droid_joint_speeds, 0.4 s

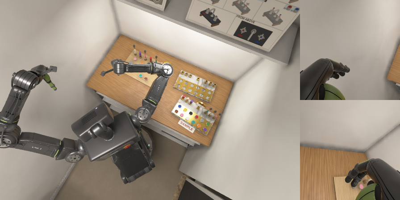R joints 97 57 -71 126 72 -96 69, 437 -213 273, 0 0 -100, 100 -8 0, 41, tips 15 19 124, 24 75 125, 6 75 125, -10 40 66, -21 39 60. L joints -34 147 91 88 106 -102 57, 401 129 535, 0 -1 -100, -100 0 0, 96, tips 15 12 123, 21 -106 124, 4 -106 125, -13 -107 122, -28 -104 102. Torso joints 446. Base. Camera -180 -152 1304, 28 -15 -95, -48 -88 0

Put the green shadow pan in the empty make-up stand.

[-0.38, 0.78, -0.04, 0.35, -0.21, 0.41, -0.15, 0.58, 0.000, 0.000, 0.000, 0.000, 0.000, 0.000, 0.000, 0.000, 0.000, 0.000, 0.000, 0.000, 0.000, 0.000, 0.000, 0.00, 0.00, 0.00, 0.00, 0.00, 0.00, 0.00, 0.00, 0.000, 0.000, 0.000, 0.000, 0.000, 0.000, 0.000, 0.000, 0.000, 0.000, 0.000, 0.000, 0.000, 0.000, 0.000, 0.000, 0.000, 0.000, 0.000]
